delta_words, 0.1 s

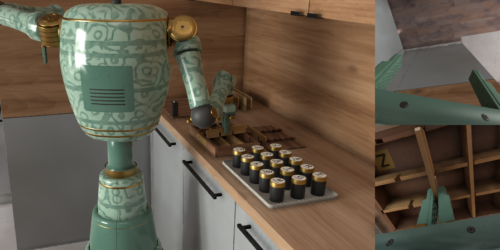R 168 607 1863, 6 100 1, -32 1 95, 5. L -596 371 2156, 0 100 0, -100 0 6, 110. Base. Camera 674, 0 30 95, 100 -1 0

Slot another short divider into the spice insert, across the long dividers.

R left 2 down 3 near 1 close 5 L right 0 B500500500
